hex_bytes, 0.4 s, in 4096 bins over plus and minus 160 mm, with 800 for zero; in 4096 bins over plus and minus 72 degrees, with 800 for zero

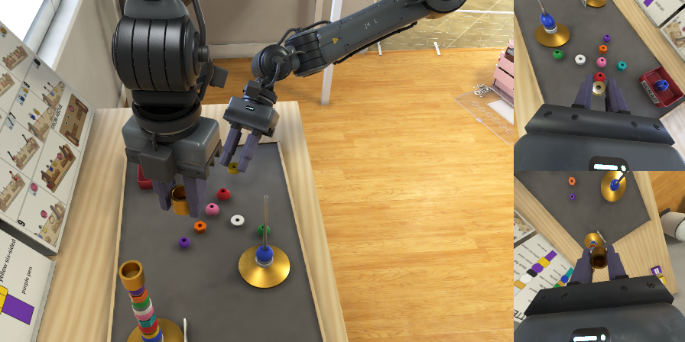R -91 453 398, 0 100 0, 95 0 -31, 29. L -42 666 682, -35 61 -71, -90 0 44, 26. Base. Camera 738, 0 71 70, 100 0 0

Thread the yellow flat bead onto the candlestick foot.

800800800800800800FFFBC35957B18057F8803D2B800800800
